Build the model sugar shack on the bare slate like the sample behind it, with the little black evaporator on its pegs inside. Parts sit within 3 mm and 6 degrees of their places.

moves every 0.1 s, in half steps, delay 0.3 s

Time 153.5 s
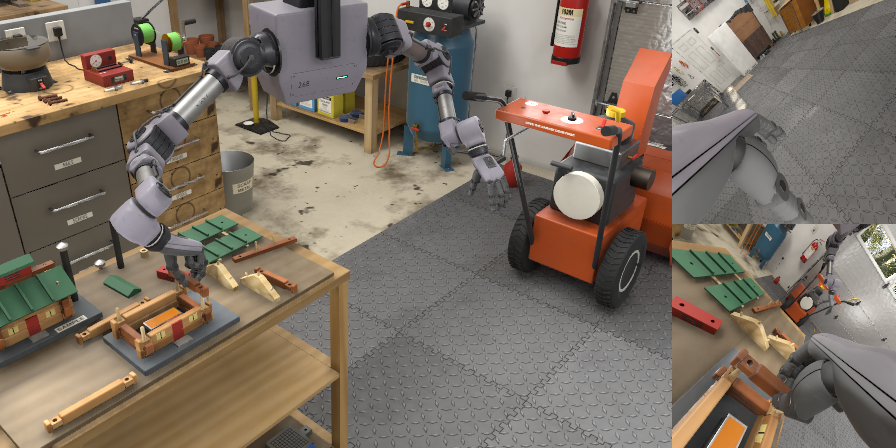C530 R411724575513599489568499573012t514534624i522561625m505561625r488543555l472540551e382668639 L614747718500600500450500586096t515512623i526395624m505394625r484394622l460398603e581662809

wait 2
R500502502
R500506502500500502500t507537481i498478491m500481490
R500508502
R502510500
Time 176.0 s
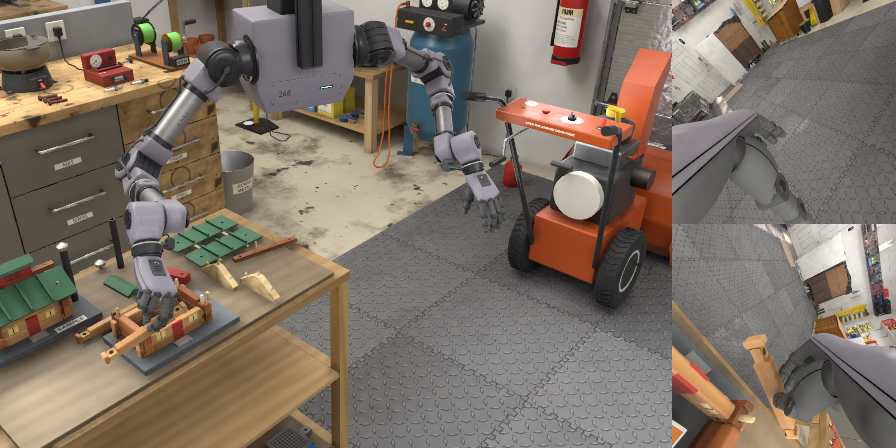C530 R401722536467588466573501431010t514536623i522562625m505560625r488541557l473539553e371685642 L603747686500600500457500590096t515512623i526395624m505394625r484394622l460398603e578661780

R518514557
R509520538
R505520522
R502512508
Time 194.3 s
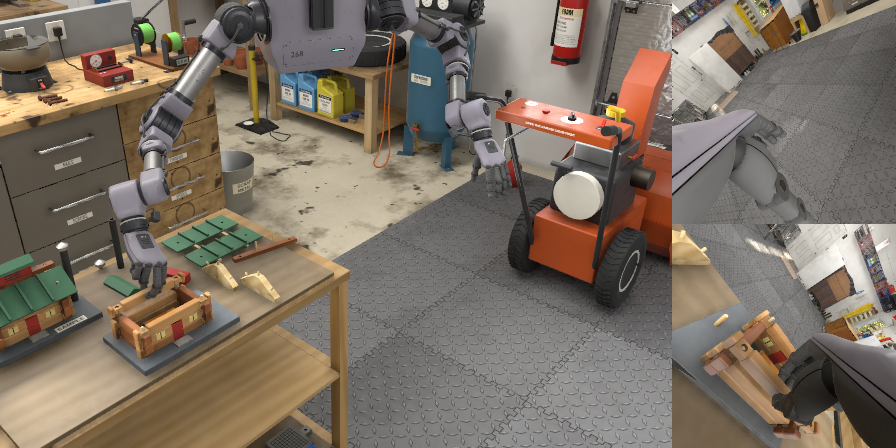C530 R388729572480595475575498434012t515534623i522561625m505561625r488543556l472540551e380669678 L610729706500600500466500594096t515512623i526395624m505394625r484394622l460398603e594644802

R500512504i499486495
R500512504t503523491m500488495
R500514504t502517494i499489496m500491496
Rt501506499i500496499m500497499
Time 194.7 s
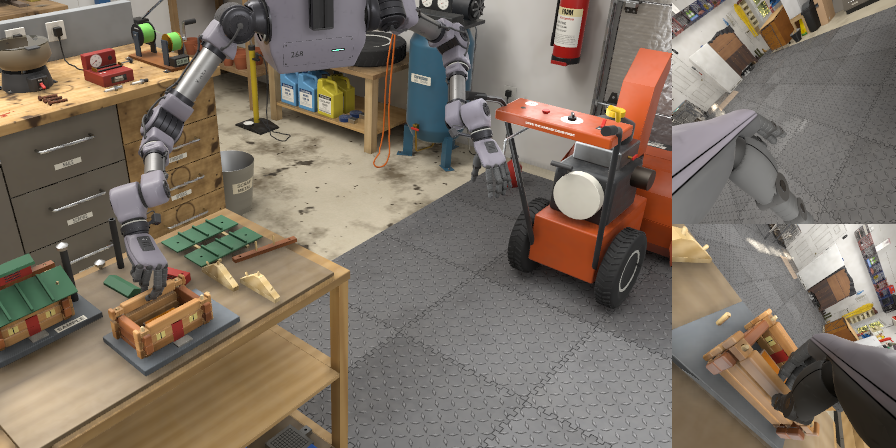C530 R388731572479594474575498434012t515534623i522561625m505561625r488543556l472540551e380670678 L610729706500600500466500594096t515512623i526395624m505394625r484394622l460398603e594644802

Rt500499500i500501500m500501500
R498504504502500500500
Ri500501500m500501500
Rt500499500
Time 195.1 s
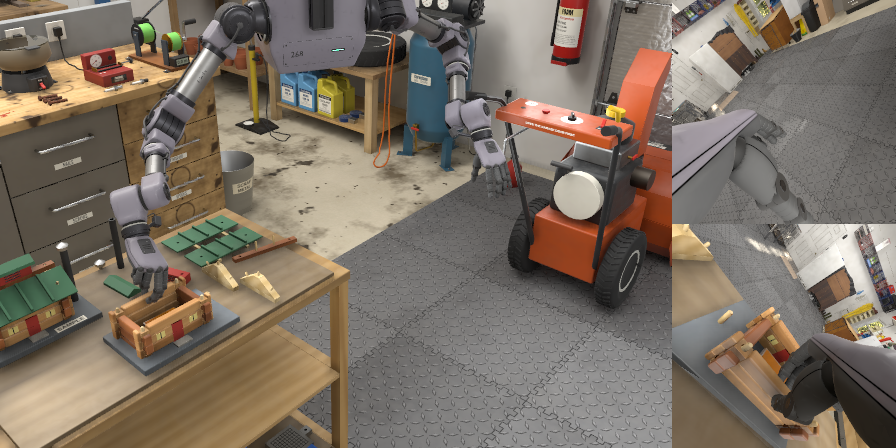C530 R388732572480594474575498434013t515533624i522561625m505561625r488543556l472540551e381670678 L610729706500600500466500594096t515512623i526395624m505394625r484394622l460398603e594644802

Rt500497500i500502500m500502500
Rt500496499i500503499m500503499
Rt500497500i500503499m500503499
hold
R500496498i500500501r500499502l500499502
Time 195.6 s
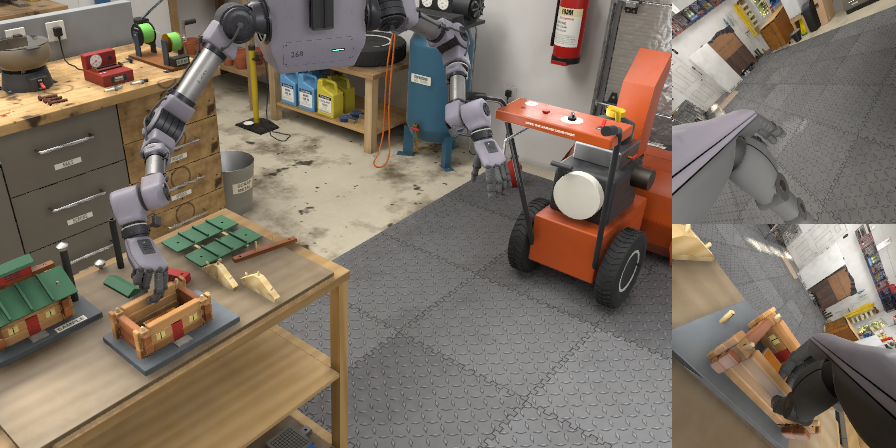C530 R388733572480595475575499434018t515531624i522564626m505564626r488543556l472540551e381670678 L610729706500600500466500594096t515512623i526395624m505394625r484394622l460398603e594644802

R500480500t500499501r500498506l501498505
R502464500r500498508l501497506
R502466502500504498500r500498506l500498505
R504476504502508498500r500499504l500500504
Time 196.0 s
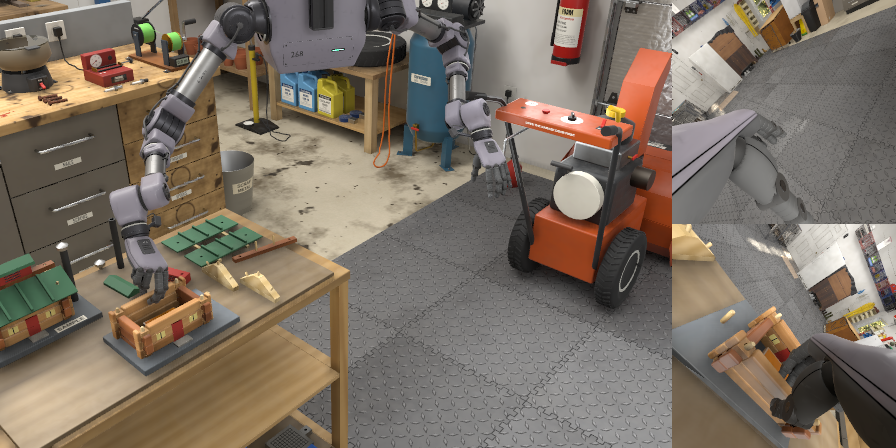C530 R388733572480595475575499434024t515528624i522567625m505567625r488543556l472540551e381670678 L610729706500600500466500594096t515512623i526395624m505394625r484394622l460398603e594644802

R508482512504514496500r500500503
R517484519506520494500m500499501
R525484531506528494500l500500501
R531486541506532492500
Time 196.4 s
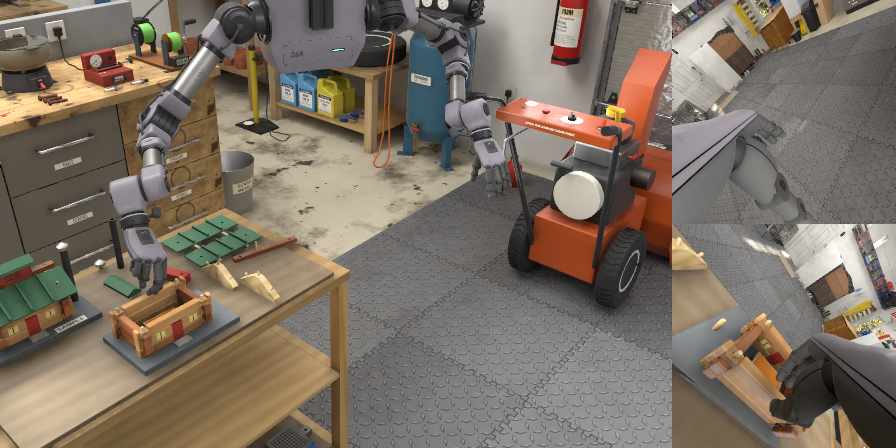C530 R388726573480595476573499432024t515527624i522566626m505567625r489540564l473537558e378668679 L610729706500600500466500594096t515512623i526395624m505394625r484394622l460398603e594644802

R536490549508536490500
R535494547508536490500
R535496547506536490500
R535500547506536488500
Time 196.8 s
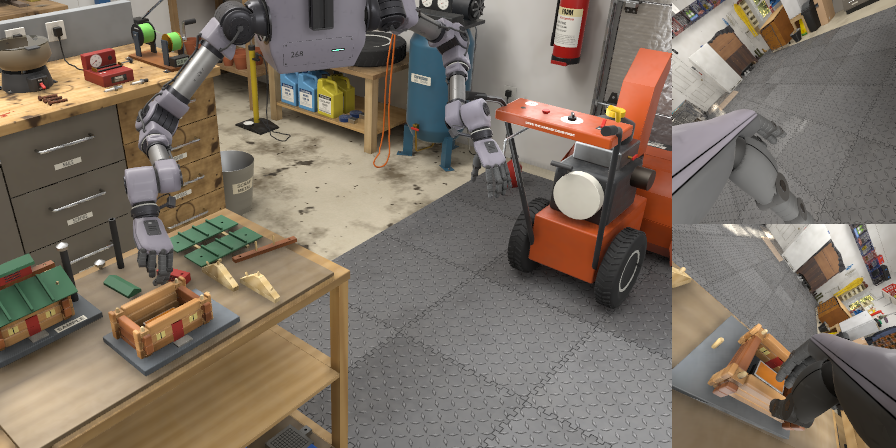C530 R393723579480597484559498419024t515527624i522566626m505566626r489540566l473538559e375669686 L610729706500600500466500594096t515512623i526395624m505394625r484394622l460398603e594644802

R533504547506536488500
R533506547504536488500
R533508547504536488500
R531510545504534488500
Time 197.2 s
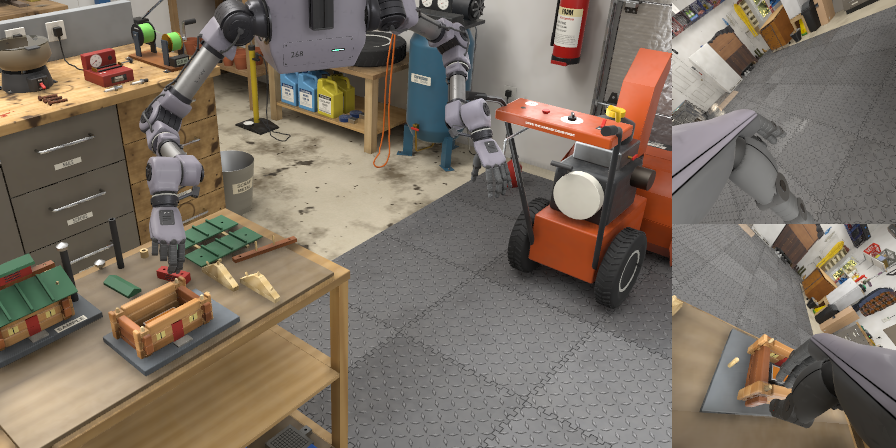C530 R401722590485599493535499406024t515527624i522566626m505566626r489540566l473538560e376672694 L610729706500600500466500594096t515512623i526395624m505394625r484394622l460398603e594644802

R529512543502536488500
R527514539502534490500
R527516537500534490500
R525516535500534488500
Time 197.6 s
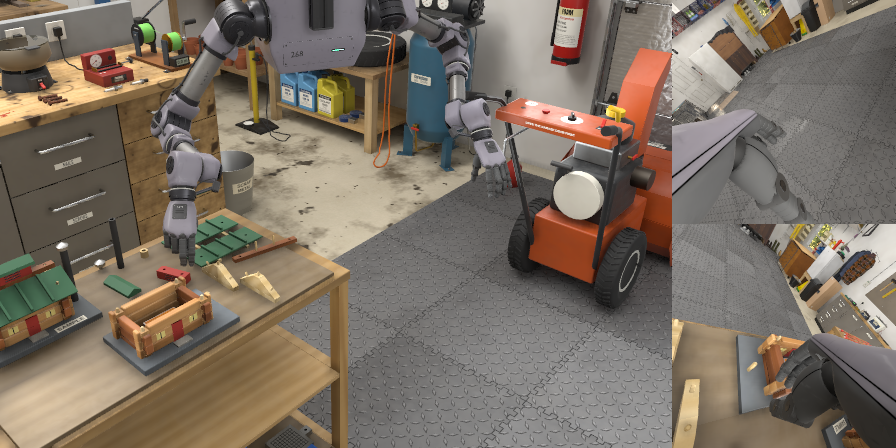C530 R408723600493600498509499400024t515527624i522566626m505566626r489540566l473538560e382678702 L610729707500600500466500594096t515512623i526395624m505394625r484394622l460398603e594644802

R523516535500536488500
R519516531498536488500
R519516529498536488500
R517516527498534490500
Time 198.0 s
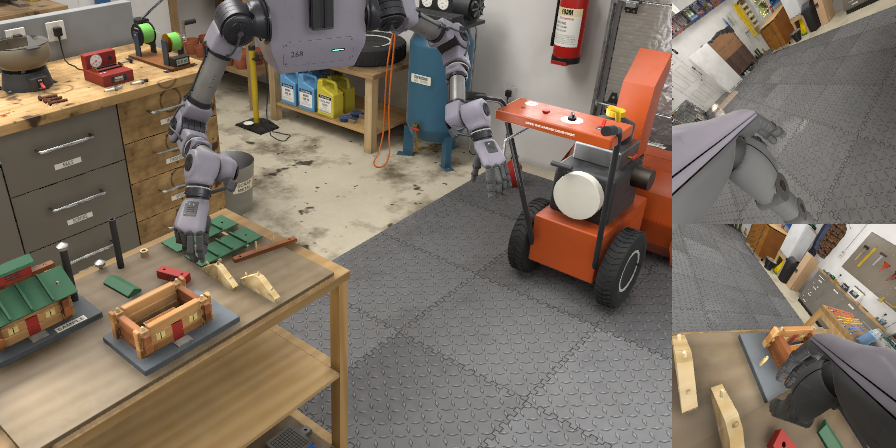C530 R414727608501600499483499401024t515527624i522566626m505566626r489540566l473538560e391684711 L610729706500600500466500594096t515512623i526395624m505394625r484394622l460398603e594644802

R515516522496534490500
R513516518494534490500
R508516514494534490500
R504516512494534490500
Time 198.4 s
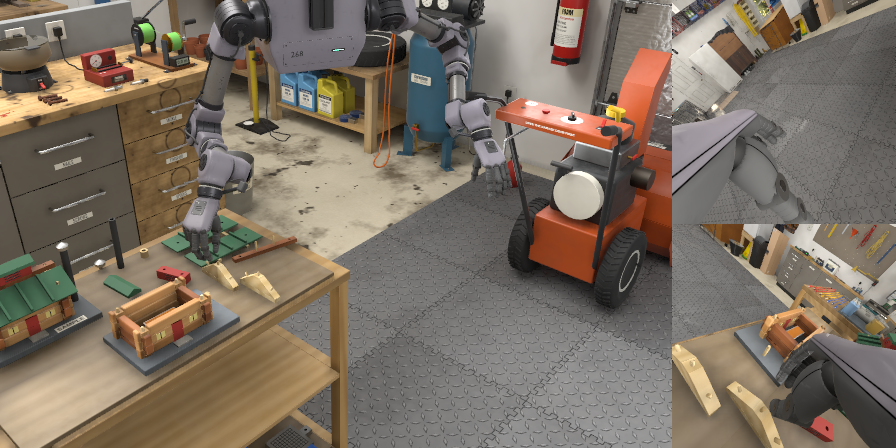C530 R418730615509600496458500409024t515527624i522566626m505566626r489540566l473538560e401689718 L610729707500600500466500594096t515512623i526395624m505394625r484394622l460398603e594644802

R502516506496526494500
R500516504498516496500
R500510500498508498500
R500506500
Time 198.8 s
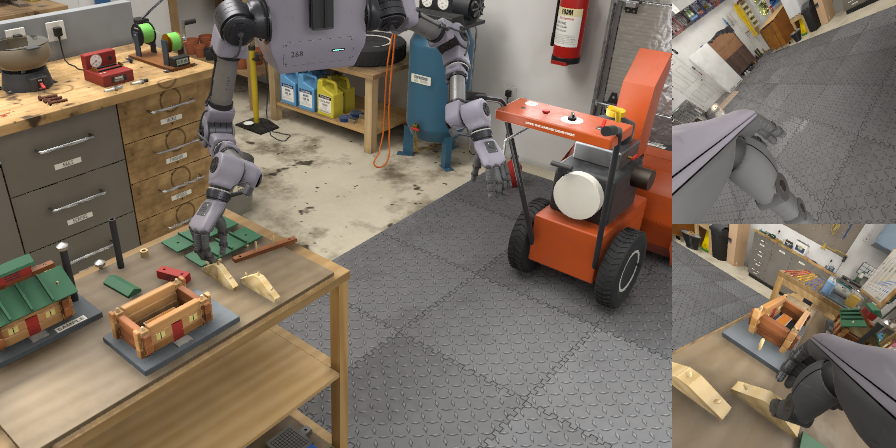C530 R421733618514598488436500423024t515527624i522566626m505566626r489540566l473538560e410691722 L610729707500600500466500594096t515512623i526395624m505394625r484394622l460398603e594644802

hold
hold
hold
R500512500
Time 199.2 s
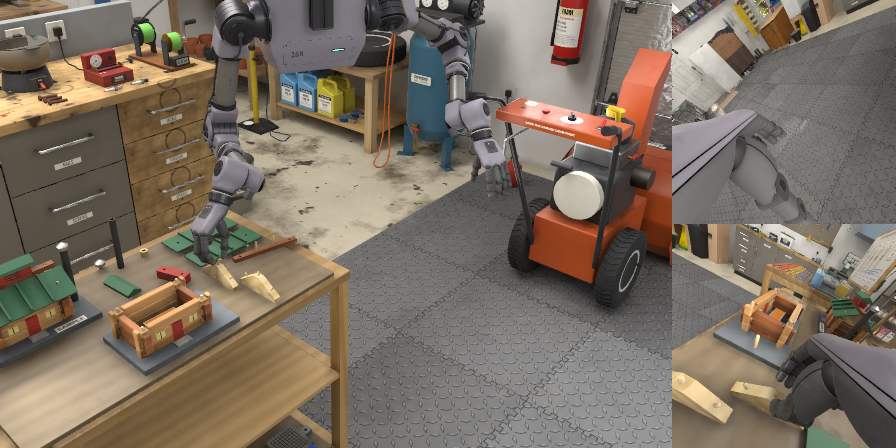C530 R421735618515598485430500428024t515527624i522566626m505566626r489540566l473538560e412691723 L610729706500600500466500594096t515512623i526395624m505394625r484394622l460398603e594644802

R500524498
R500528500
R500528500
R500524500
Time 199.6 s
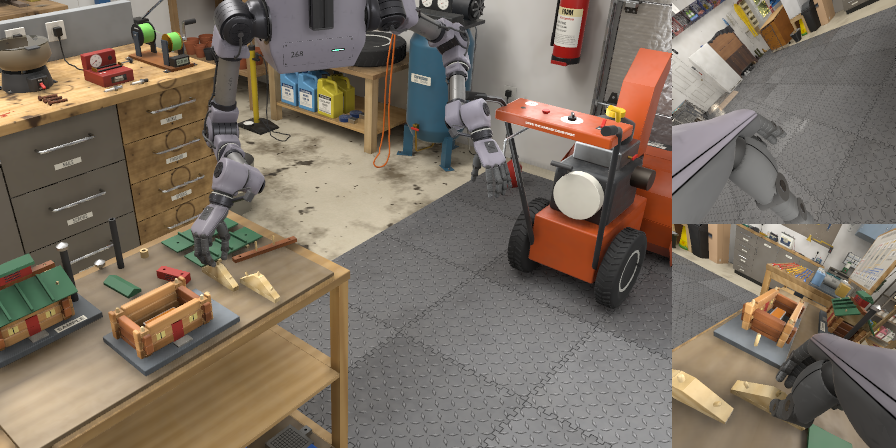C530 R421737618515598486431500428024t515527624i522566626m505566626r489540566l473538560e412691723 L610729706500600500466500594096t515512623i526395624m505394625r484394622l460398603e594644802

R500518500
R500510500
hold
hold
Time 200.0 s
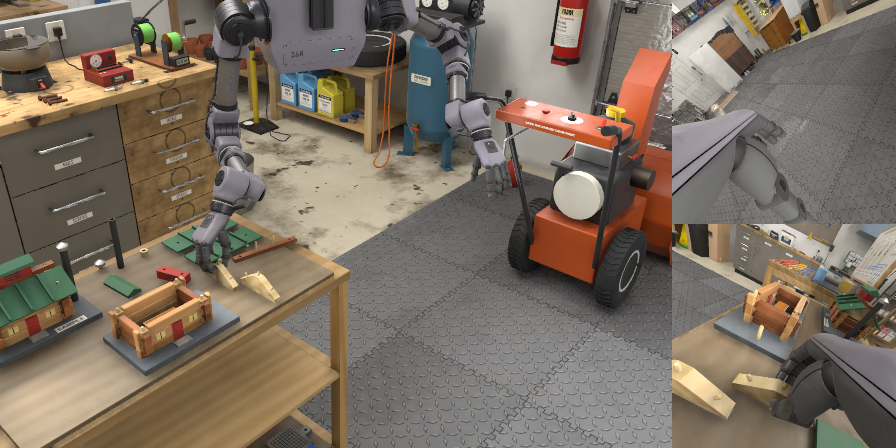C530 R421743618515598486431500428024t515527624i522566626m505566626r489540566l473538560e413691723 L610729707500600500466500594096t515512623i526395624m505394625r484394622l460398603e594644802

Rt500502500i500497500m500497500
Rt500505500i499494500m500494500
Ri499494500
Rt500505500i499494500m500495500
Rt501505499i500496499m500496499
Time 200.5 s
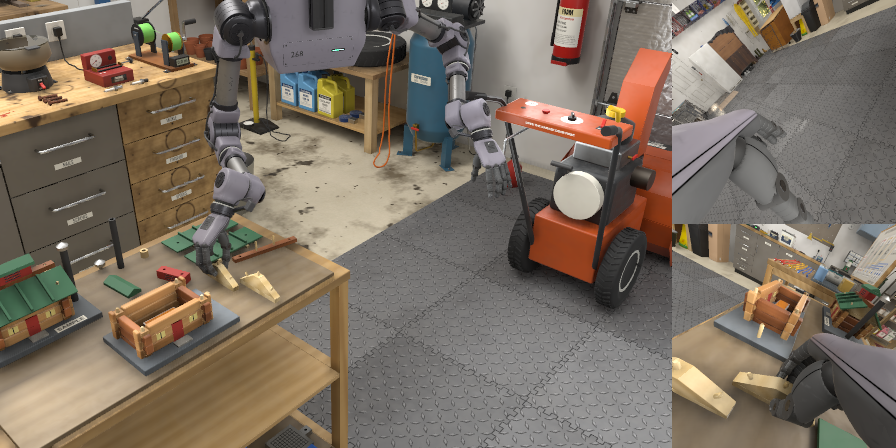C530 R421744618515598485431500428023t515528624i522566626m505565626r489540566l473538560e413691723 L610729706500600500466500594096t515512623i526395624m505394625r484394622l460398603e594644802

Rt502517494i499491496m500491495r500500498l500500498
R500498500t503529488i499486494m500487493r500500497
R498482498t505538481i498481491m500482490l500500497
R496462494r500500497
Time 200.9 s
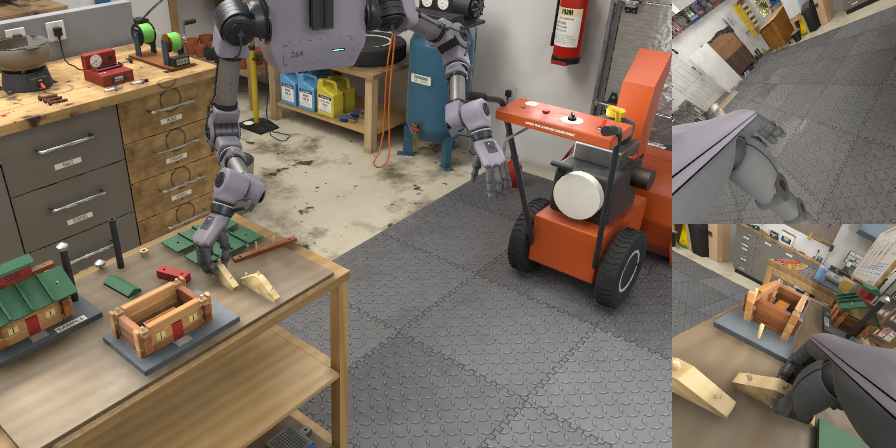C530 R421743618515598485431500428015t515531625i522560626m505560626r489540566l473538560e413691723 L610729706500600500466500594096t515512623i526395624m505394625r484394622l460398603e594644802

R489442478t505538481i498479491m500481490r500500497l500500498
R483432463l500500498
R472428441r500500497l500500498
R464432427
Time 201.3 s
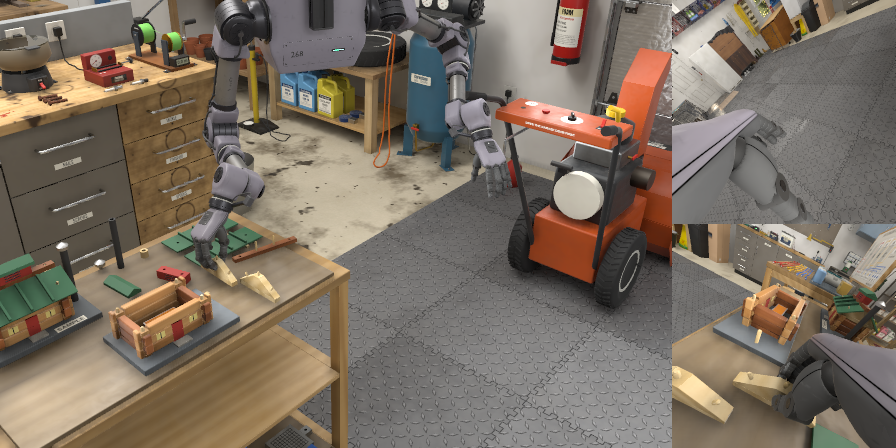C530 R420738617515598485431500428012t514533624i522560625m505560625r489540562l473538557e412691722 L610729707500600500466500594096t515512623i526395624m505394625r484394622l460398603e594644802

R457440419t506537481r500501497l500501498
R453450413500498500500
R451464411
R447472408r500501498l500501498
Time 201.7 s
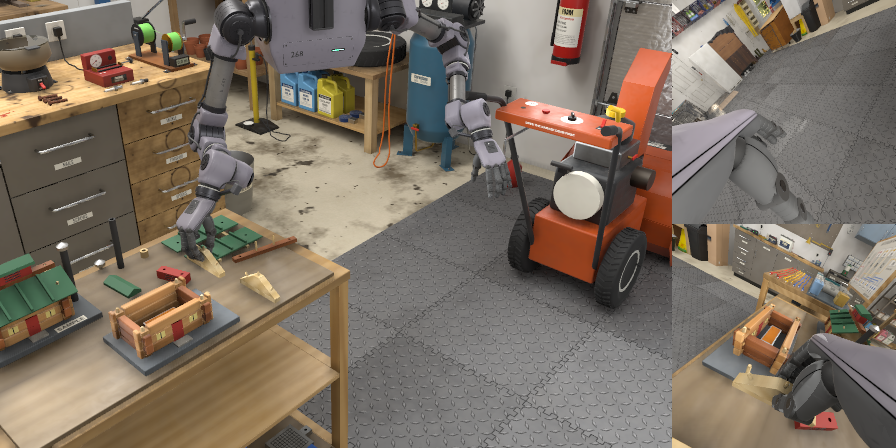C530 R414724604515598485431500428012t514533624i522560625m505560625r489540559l473538554e404690710 L610729707500600500466500594096t515512623i526395624m505394625r484394622l460398603e594643802

R447484408
R447492408
R445498406
R447502406
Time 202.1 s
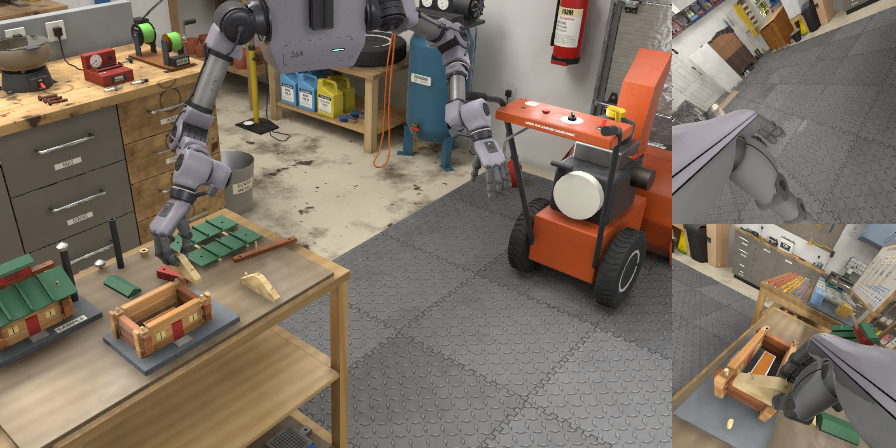C530 R403717585515598486431500427012t514533624i522560625m505560625r488542557l472539552e394684691 L610729706500600500466500594096t515512623i526395624m505394625r484394622l460398603e594644802

R451502409
R457502415
R466502429
R472504441500498502500
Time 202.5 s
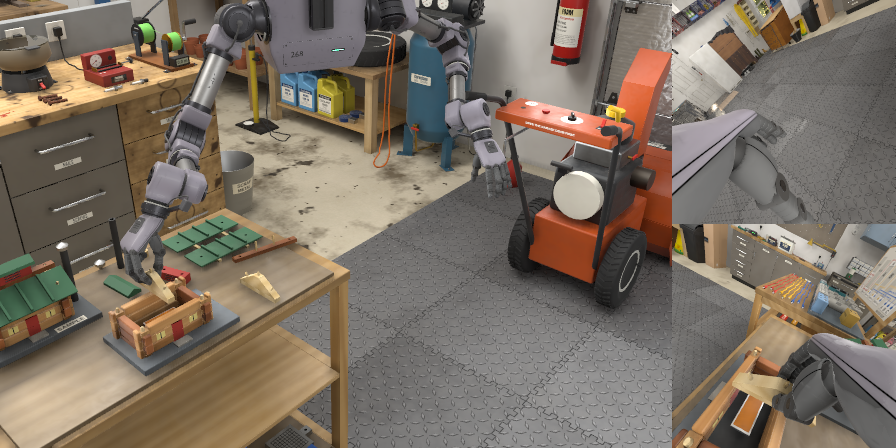C530 R393716567516598486431501427012t514533624i522560625m505560625r488542556l472539551e396678674 L610729706500600500466500594096t515512623i526395624m505394625r484394622l460398603e594644802

R483510459
R489514472498500502500
R496512488
R500508498
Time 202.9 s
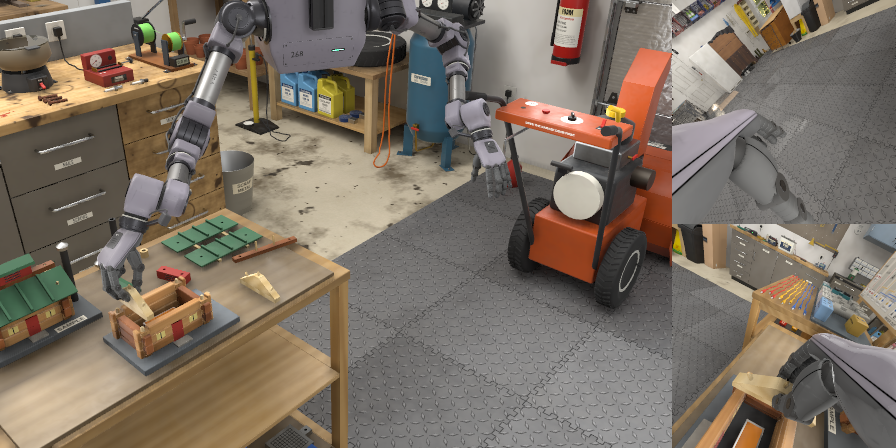C530 R384717550516598487432501427011t514533624i522560625m505560625r488542556l472539551e402670658 L610729706500600500466500594096t515512623i526395624m505394625r484394622l460398603e594644802

hold
hold
hold
R500504500498500500500
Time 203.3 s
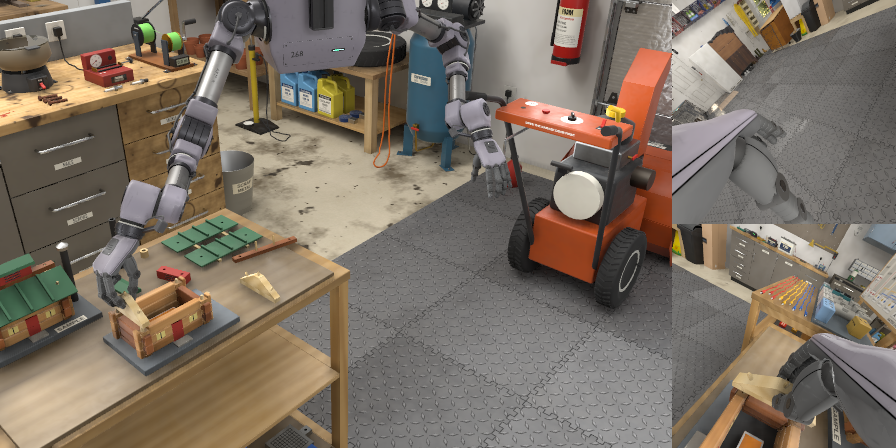C530 R383719548515598486432500427011t514533624i522560625m505560625r488542556l472539551e405668654 L610729707500600500466500594096t515512623i526395624m505394625r484394622l460398603e594644802

R500506500
R500508500498500500500
R500508500
R500508502t507537481r500501500l500501499
R500508502
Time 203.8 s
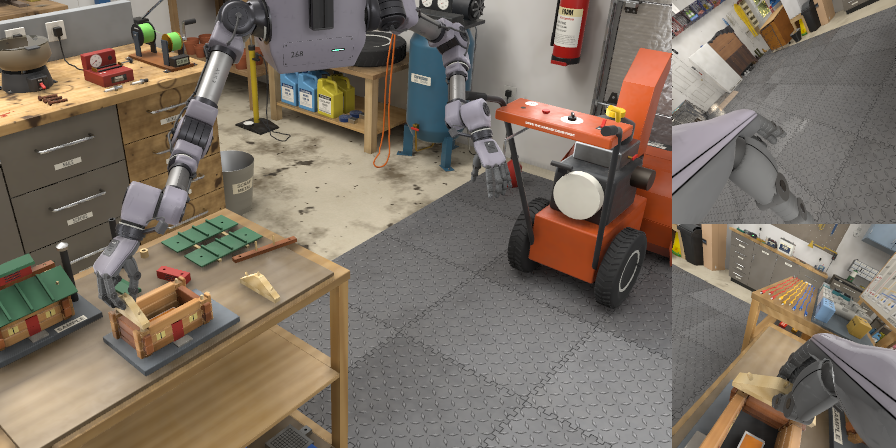C530 R383719548515598485432499427011t514533624i522560625m505560625r488542556l472539551e405668655 L610729706500600500466500594096t515512623i526395624m505394625r484394622l460398603e594644802

R500506500
R500508500
R500510502
R500510502
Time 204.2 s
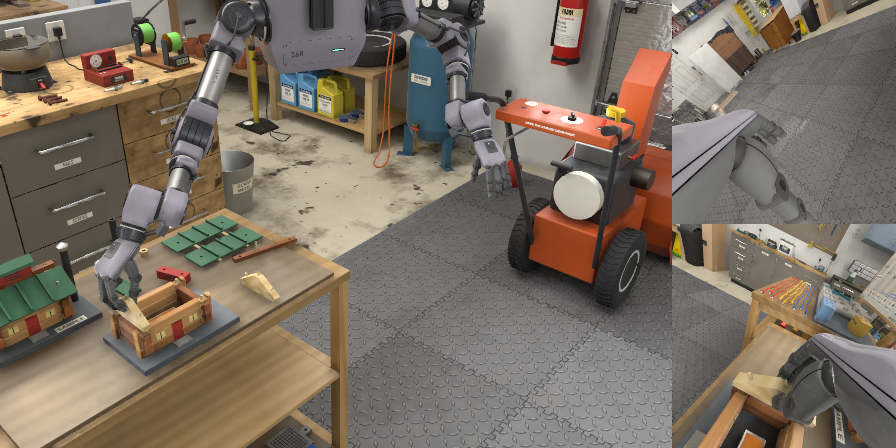C530 R383721548515598484432499427011t514533624i522560625m505560625r488543556l472540551e406669655 L610729706500600500466500594096t515512623i526395624m505394625r484394622l460398603e594644802

R500508500
R502506500
hold
hold
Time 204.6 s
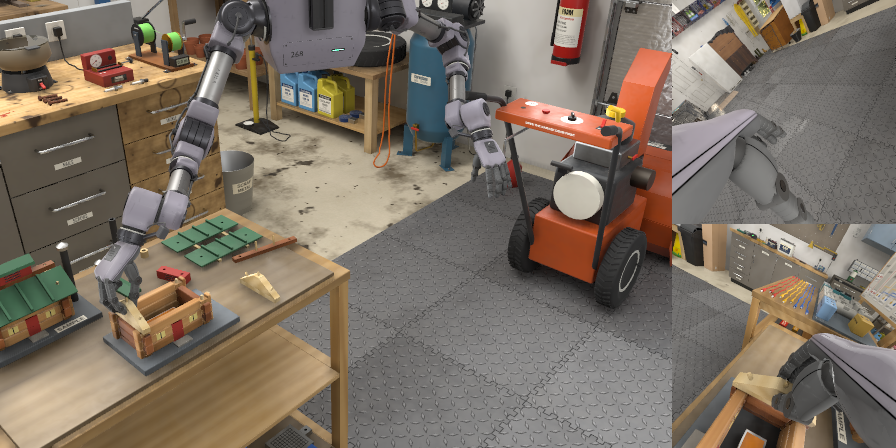C530 R383723548515598484432499427012t515533624i522560625m505560625r488543556l472540550e406669655 L610729706500600500466500594096t515512623i526395624m505394625r484394622l460398603e594644802

Rt503520493i499489497m500490496
Rt500499500i500499500m500499500
Ri500501500m500501500
hold
Rt500500499i500501499m500501499
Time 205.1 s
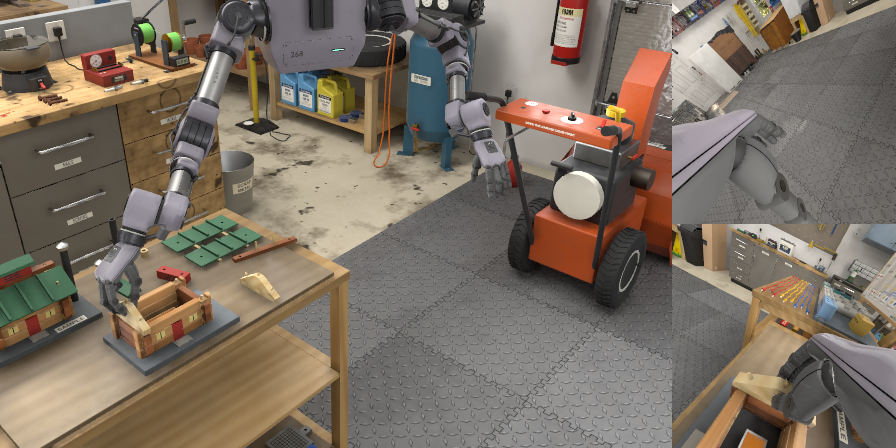C530 R383723548515598484432499427012t515533624i522560626m505560626r488543556l472540550e406668655 L610729706500600500466500594096t515512623i526395624m505394625r484394622l460398603e594644802

hold
Rt500495500i500504500m500504500
Ri501505500m500505500r500498504l500499504
Rr500497506
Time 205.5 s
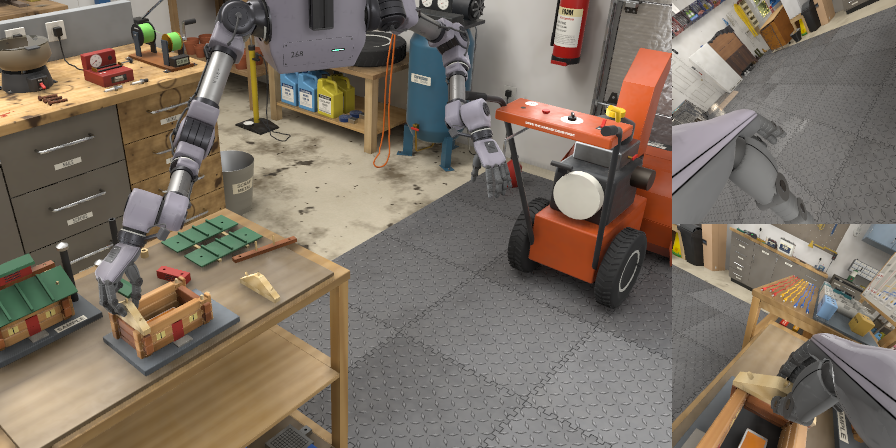C530 R383723548515598484432499427016t514531624i522562626m505562626r488543556l472540550e407669655 L610729706500600500466500594096t515512623i526395624m505394625r484394622l460398603e594644802

Rt501499501i500501500m500501500r500498507l500499504
R500490500r500499506l500499504
R500470500r500500504l500499504
R500454502t500501500r500500503l500499504
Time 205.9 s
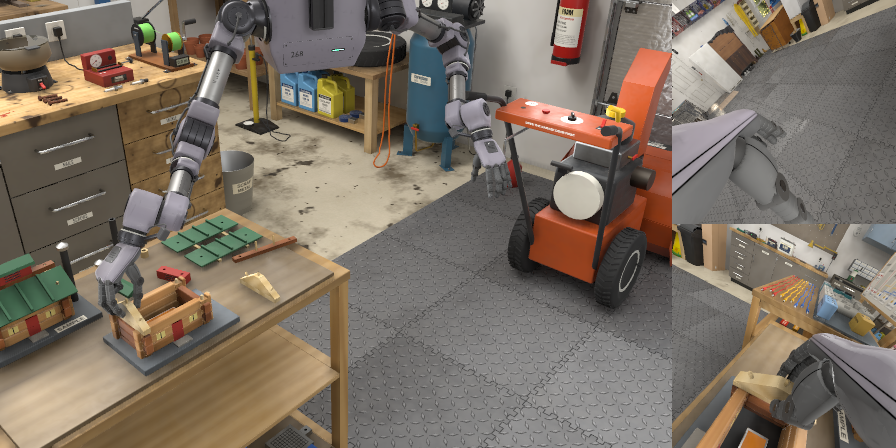C530 R383724548515598484432499427026t514527624i522567625m505567625r489541560l472539554e407669654 L610729707500600500466500594096t515512623i526395624m505394625r484394622l460398603e594644802

R502444506502500500500
R515448520506500500500
R533460537510498502500
R552480554514498502500
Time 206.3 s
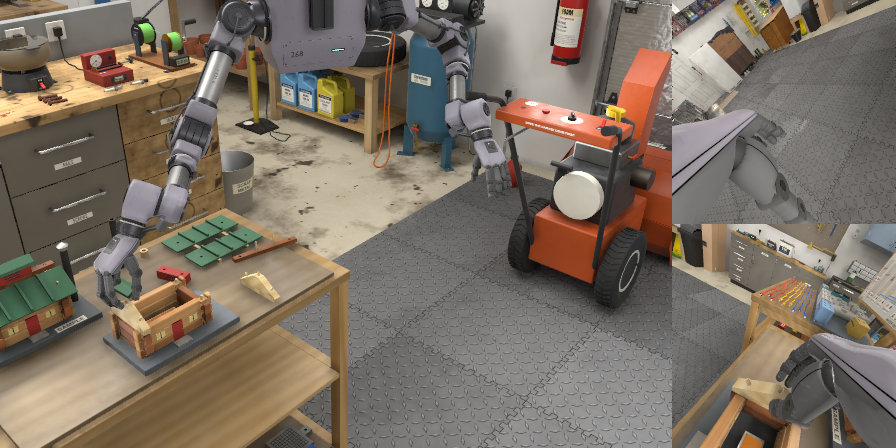C530 R383718548515598484432499427025t515527625i522566625m505566625r489540565l473538558e405669656 L610729706500600500466500594096t515512623i526395624m505394625r484394622l460398603e594644802

R568502566518498501500
R576520568518498501500
R584532567518498501500
R582536563518498501500
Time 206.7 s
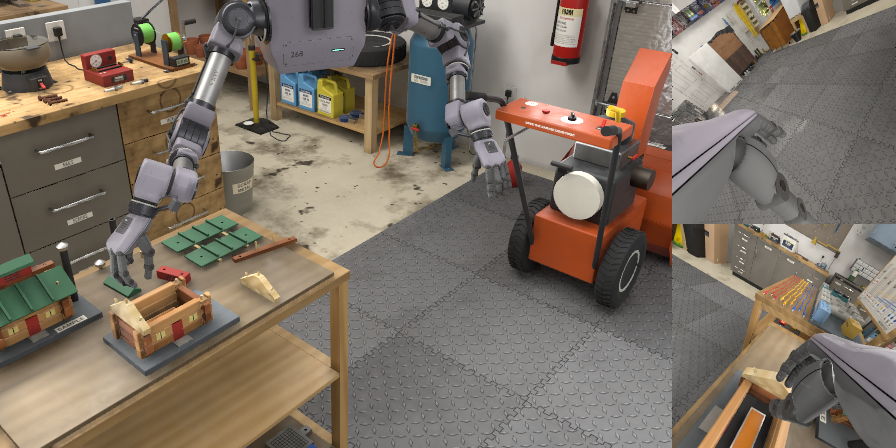C530 R391710558514599492432504427024t515527625i522566625m505566625r489540566l473538559e402672661 L610729707500600500466500594096t515512623i526395624m505394625r484394622l460398603e594644802

R584538561516498501500
R584538561512498502500
R584538561510500502500
R584538563510500500500
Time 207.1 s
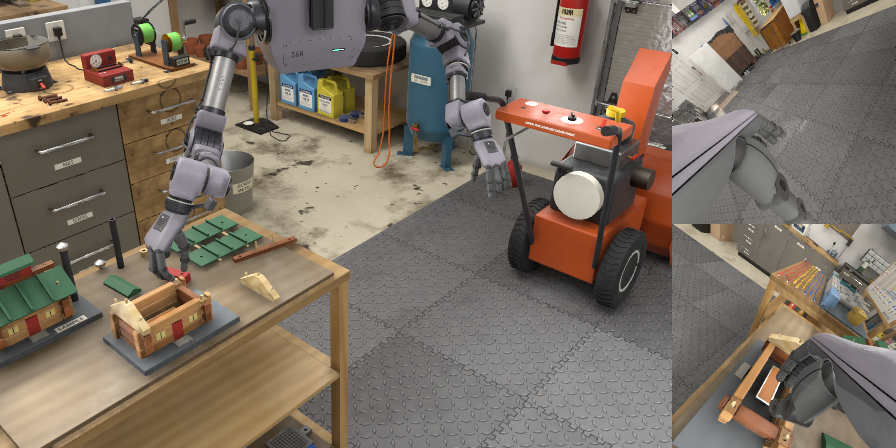C530 R408716572512599504433511427024t515527625i522566625m505566625r489540566l473538559e409680668 L610729707500600500466500594096t515512623i526395624m505394625r484394622l460398603e594644802

R582536561508500500500
R580534564
R578534566
R572532564502500500500
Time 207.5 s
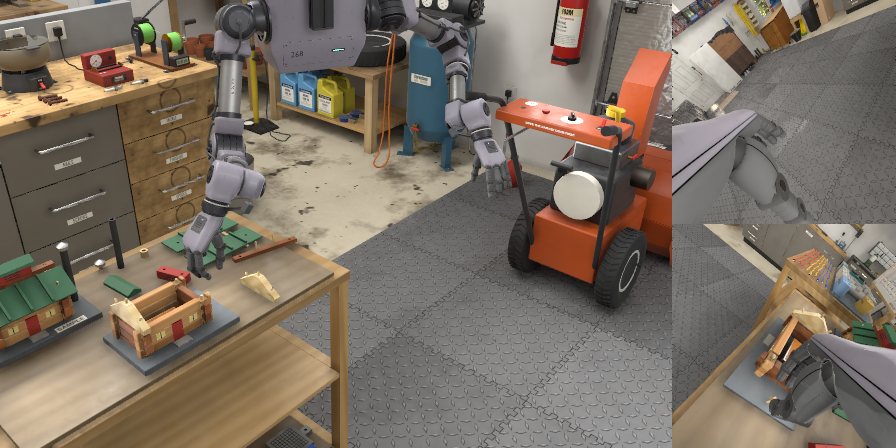C530 R426724586512599511433516428024t515527625i522566625m505566625r489540566l473538559e423687677 L610729706500600500466500594096t515512623i526395624m505394625r484394622l460398603e594644802

R564528556
R547526541
R531524529
R516518515
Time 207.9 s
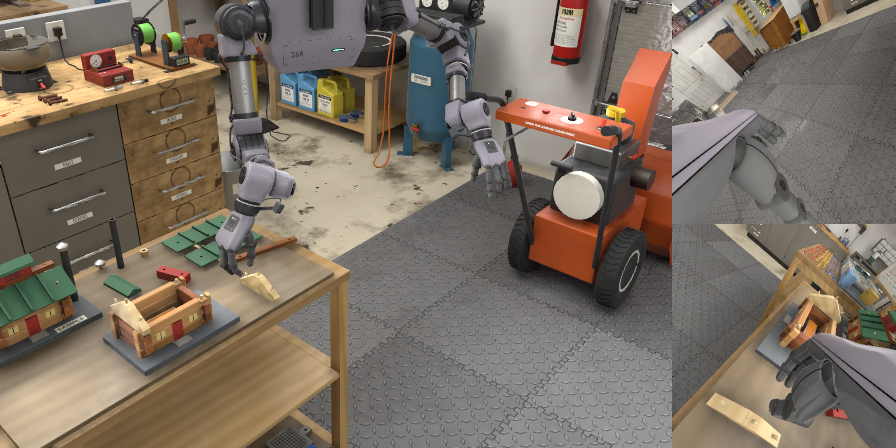C530 R442730599511599512433517428024t515527625i522566625m505566625r489540566l473538559e437691689 L610729707500600500466500594096t515512623i526395624m505394625r484394622l460398603e594644802

R506510506
R500504500
hold
R500500500
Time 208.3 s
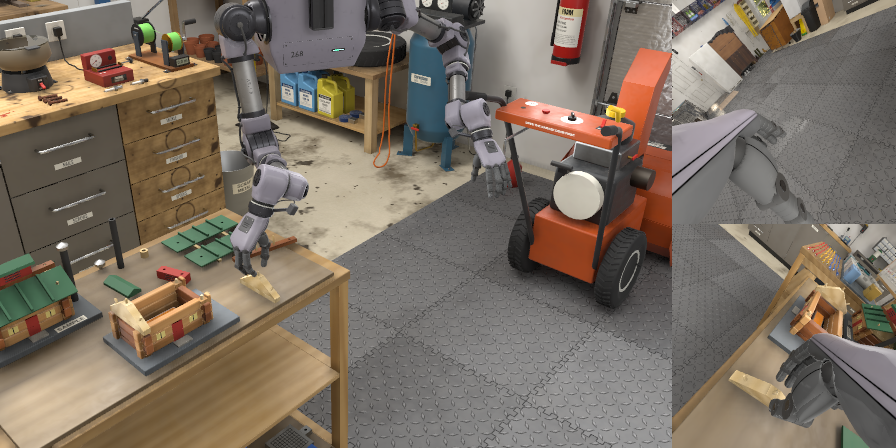C530 R448734604511599513433517428024t515527625i522566625m505566625r489540566l473538559e444692696 L610729707500600500466500594096t515512623i526395624m505394625r484394622l460398603e594644802

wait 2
R500514500
R500526498
R500532498
R500530498
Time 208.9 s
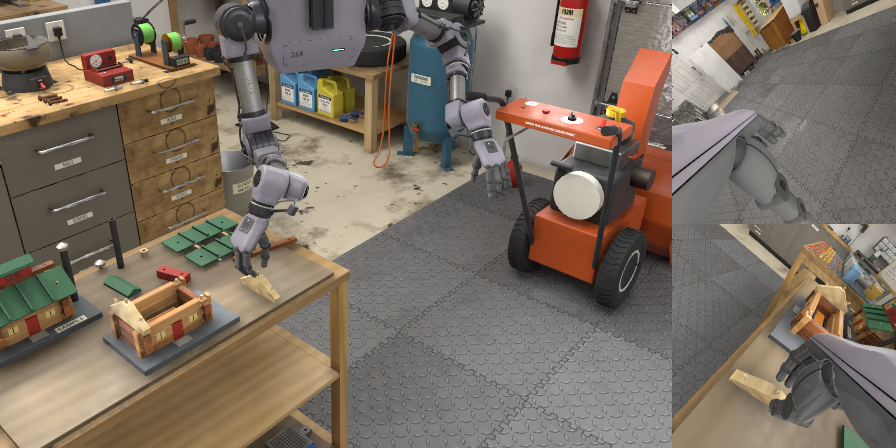C530 R448735605511599513433517428024t515527625i522566625m505566625r489540566l473538559e444692696 L610729707500600500466500594096t515512623i526395624m505394625r484394622l460398603e594644802

R500526500
R500520500
hold
R498502500
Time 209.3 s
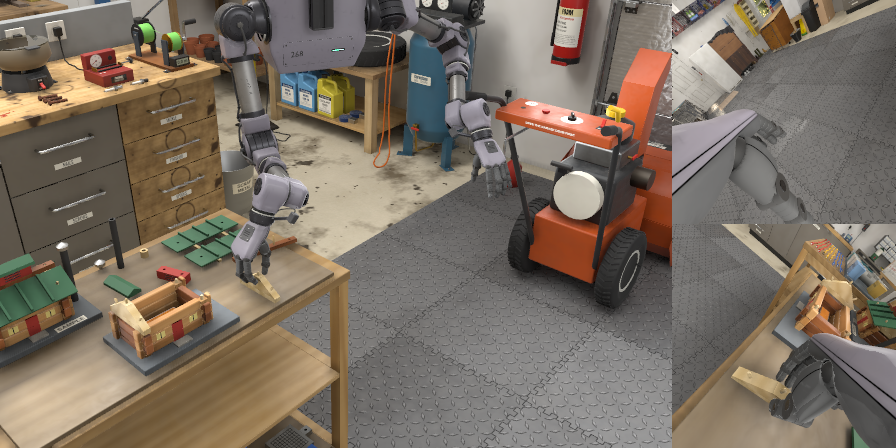C530 R448740604511599513433517428024t515527625i522566625m505566625r489540566l473538559e443692696 L610729707500600500466500594096t515512623i526395624m505394625r484394622l460398603e594644802

hold
Rt500504500i500496500m500496500
Rt500505500i500495500m500495500
R502500500t500505500i499495500m500495500
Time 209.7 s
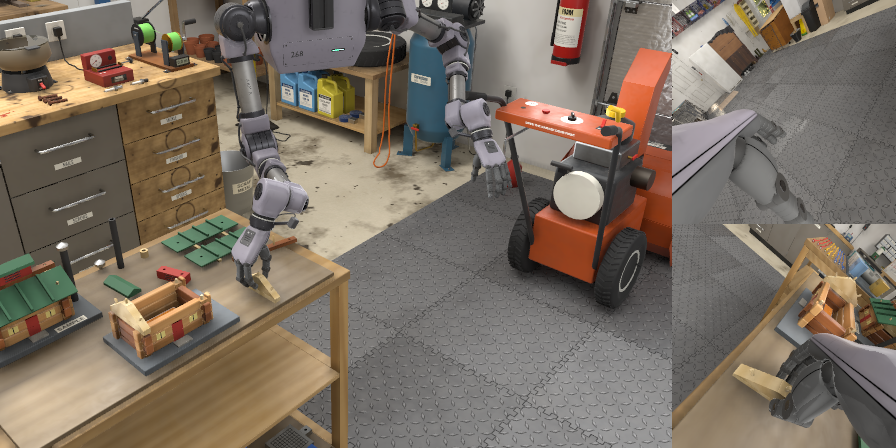C530 R448744604511599513433517428024t515527625i522566625m505566625r489540566l473538559e443692697 L610729706500600500466500594096t515512623i526395624m505394625r484394622l460398603e594644802

Rt500505500i500495500m500495500
Rt501508498i500496499m500497499
Rt502522492i499490496m500491495r500500497l500500498
R496494498t504535484i499484493m500485492
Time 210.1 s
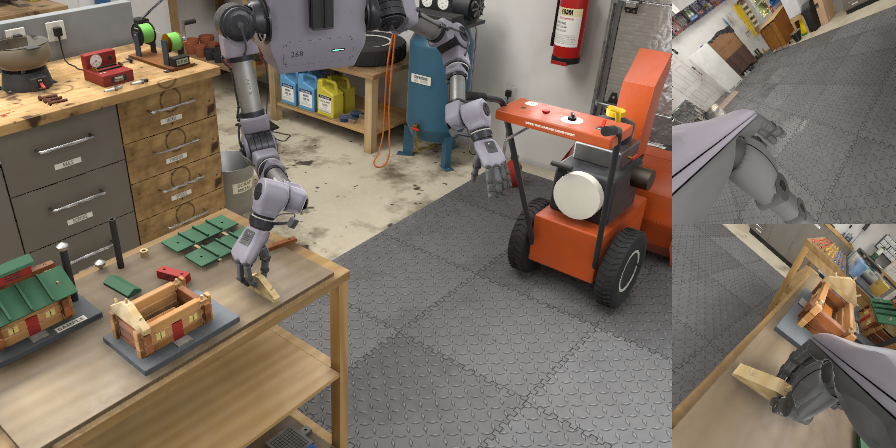C530 R448744604511599513433517428017t515530625i522563626m505563626r489540566l473538559e443692697 L610729706500600500466500594096t515512623i526395624m505394625r484394622l460398603e594644802

R492482494t505537480i498480491m500482490r500500497l500500497
R477468481t505537481i498479491m500480490r500500497
R459460465i498478491l500500498
R441450454500502498500r500500497l500500498
